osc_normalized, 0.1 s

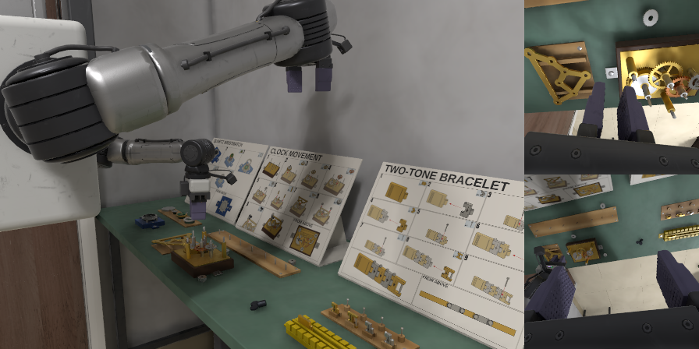R 607 21 452, 0 0 -100, 0 -100 0, 94. L 428 285 113, -5 1 -100, -27 -96 0, 18. Base. Camera -39 -776 424, 53 83 -17, 84 -54 -2

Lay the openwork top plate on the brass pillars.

[0.000, 0.000, 0.000, 0.000, 0.000, 0.000, -1.00, -0.021, 0.125, -0.027, 0.012, 0.060, 0.079, 0.61, 0.000, 0.000, 0.000]
